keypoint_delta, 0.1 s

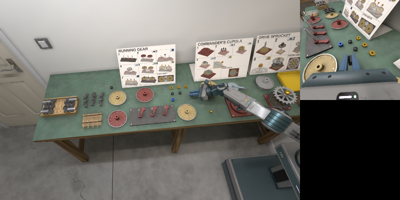R 268 1056 718, -78 57 26, 31 -1 95, 11. Base. Camera 1127, -2 84 53, 100 3 0

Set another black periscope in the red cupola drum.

R530487478518508540517508517 B500500500
